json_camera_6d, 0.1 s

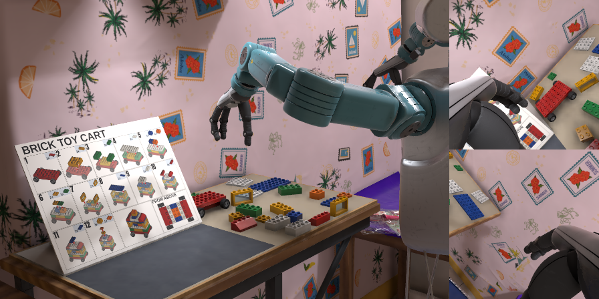R 486 -153 1992, 2 97 23, -86 -10 50, 96, tips 15 -12 123, 21 106 124, 4 106 125. L 22 -29 1587, 3 97 23, 65 15 -74, 83, tips 15 2 124, 24 -95 125, 6 -97 125. Base. Camera 585, -2 -97 -23
{"right": {"position": [0.486, -0.153, 1.992], "rotation": [-0.513, 0.213, -0.832, -0.858, -0.100, 0.504], "gripper": 0.096, "thumb": [0.015, -0.012, 0.123], "index": [0.021, 0.106, 0.124], "middle": [0.004, 0.106, 0.125]}, "left": {"position": [0.022, -0.029, 1.587], "rotation": [0.756, -0.170, 0.633, 0.654, 0.154, -0.740], "gripper": 0.083, "thumb": [0.015, 0.002, 0.124], "index": [0.024, -0.095, 0.125], "middle": [0.006, -0.097, 0.125]}, "base": [0.000, 0.000, 0.000]}

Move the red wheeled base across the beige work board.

{"right": {"position": [0.486, -0.153, 1.992], "rotation": [-0.513, 0.212, -0.832, -0.858, -0.100, 0.503], "gripper": 0.096, "thumb": [0.015, -0.012, 0.123], "index": [0.021, 0.106, 0.124], "middle": [0.004, 0.106, 0.125]}, "left": {"position": [-0.004, 0.001, 1.639], "rotation": [0.738, -0.174, 0.652, 0.674, 0.158, -0.722], "gripper": 0.075, "thumb": [0.015, 0.000, 0.124], "index": [0.024, -0.094, 0.125], "middle": [0.006, -0.095, 0.125]}, "base": [0.000, 0.000, 0.000]}
